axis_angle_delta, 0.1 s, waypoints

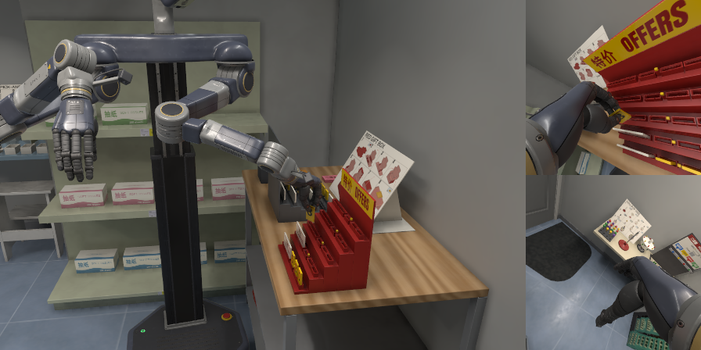R 532 -193 414, 0 0 -100, 100 0 0, 96, tips 15 -12 123, 21 106 124, 4 106 125, -13 107 122, -28 104 102. L 378 374 182, -12 14 -98, 42 -89 -18, 1, tips 15 -39 124, 24 -55 125, 6 -54 125, -10 -43 56, -22 -41 51. Base. Camera 1415 -48 700, -91 24 -35, 25 97 1

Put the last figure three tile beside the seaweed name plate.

right position: 0.0 0.0 0.0; rotation: -0.41 -0.91 0.06 0.1
left position: 3.6 -1.7 -1.7; rotation: -0.09 -0.12 -0.99 13.6; gripper: 0.0; thumb: 0.1 -1.1 -0.3; index: -0.1 0.3 -0.1; middle: 0.0 0.5 -0.2; ring: 0.0 0.1 0.0; little: 0.0 0.0 0.0
base: 0.0 0.0 -0.1
